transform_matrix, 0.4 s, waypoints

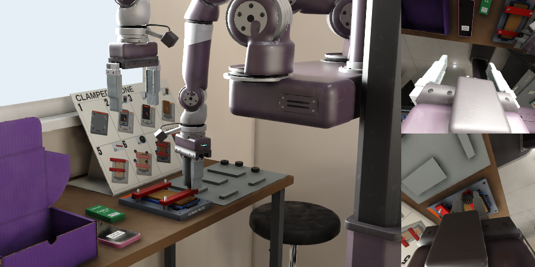R 376 9 55, 0 0 -100, -97 26 0, 25. L 310 270 303, 0 0 -100, 0 -100 0, 94. Base. Camera -544 1087 497, 62 -75 -22, -77 -64 0
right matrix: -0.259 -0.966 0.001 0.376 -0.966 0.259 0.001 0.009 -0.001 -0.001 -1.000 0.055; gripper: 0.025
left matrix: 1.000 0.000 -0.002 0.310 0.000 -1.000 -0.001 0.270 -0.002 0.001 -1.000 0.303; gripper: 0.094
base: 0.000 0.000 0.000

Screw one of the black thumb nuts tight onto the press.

right matrix: -0.555 -0.832 0.000 0.376 -0.832 0.555 -0.001 0.011 0.001 -0.001 -1.000 0.053; gripper: 0.040
left matrix: 1.000 0.000 -0.001 0.310 0.000 -1.000 0.000 0.270 -0.001 0.000 -1.000 0.303
